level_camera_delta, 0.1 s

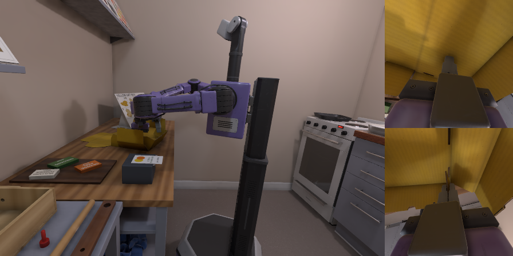R -197 310 1173, 18 98 10, -1 -10 100, 6. L -285 362 1039, -1 100 0, 100 1 9, 0. Base. Camera 377, 2 23 97, 100 -7 0

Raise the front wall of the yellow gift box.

R478515503494501469494 L500513500500500499501
